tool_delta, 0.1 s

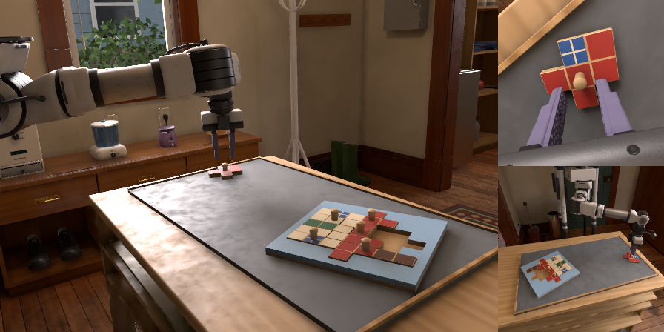R -84 311 1193, 0 100 1, 98 0 20, 32. Base. Camera 382, -1 28 96, 100 5 0

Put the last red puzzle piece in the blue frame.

R500499505 B500500500
